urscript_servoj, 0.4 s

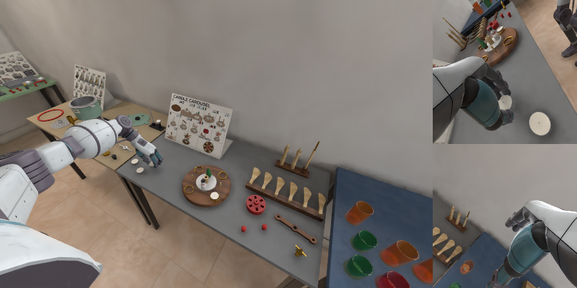R joints 1 113 15 120 91 -56 42, 560 -410 1332, 0 0 -100, 100 0 0, 119, tips 21 -14 152, 30 130 154, 6 130 155. L joints 52 57 -56 54 114 -78 -108, 619 565 827, 5 -2 -100, -1 100 -2, 29, tips 22 -35 153, 34 -84 154, 9 -84 154. Torso joints 568. Base. Head 18 42. Camera 107 26 1555, 71 23 -67, 31 -95 0
servoj([0.0191, 1.9786, 0.2616, 2.0967, 1.5838, -0.9717, 0.7265]) # right
rq_move(0) # right
set_thumb([0.021, -0.014, 0.152]) # right
set_index([0.030, 0.130, 0.154]) # right
set_middle([0.006, 0.130, 0.155]) # right
servoj([0.9038, 0.9979, -0.9839, 0.9485, 1.9926, -1.3584, -1.8917]) # left
rq_move(193) # left
set_thumb([0.022, -0.035, 0.153]) # left
set_index([0.034, -0.084, 0.154]) # left
set_middle([0.009, -0.084, 0.154]) # left
set_torso([0.568])
set_base([0.000, 0.000, 0.0000])
set_head([0.3147, 0.7327])

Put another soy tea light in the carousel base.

servoj([0.0163, 1.9782, 0.2606, 2.0960, 1.5830, -0.9706, 0.7259]) # right
set_thumb([0.021, -0.013, 0.152]) # right
servoj([0.9084, 1.0060, -0.9947, 0.9841, 1.9948, -1.3520, -1.8691]) # left
rq_move(225) # left
set_thumb([0.024, -0.063, 0.143]) # left
set_index([0.032, -0.067, 0.149]) # left
set_middle([0.009, -0.069, 0.149]) # left
set_base([0.000, 0.000, -0.0001])
